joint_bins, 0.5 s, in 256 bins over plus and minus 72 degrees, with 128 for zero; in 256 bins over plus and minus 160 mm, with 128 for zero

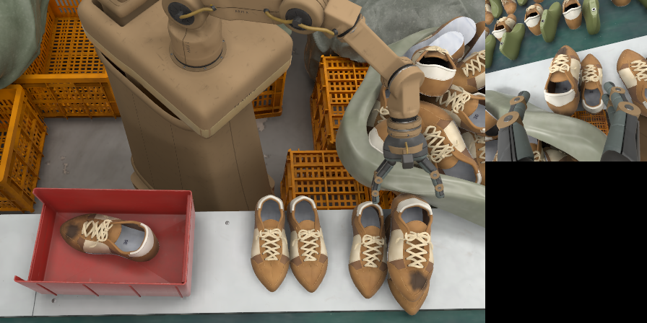R joints -20 63 62 137 -47 34, 573 59 985, 57 -36 -74, -72 -65 -24, 103, tips 0 -59 122, 10 58 123, -10 58 123. Torso joints 530. Camera 600 -426 1879, -30 32 -90, 72 70 0

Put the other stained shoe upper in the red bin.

127 138 114 129 134 117 248 128 128 128 128 128 128 128 128 128 128
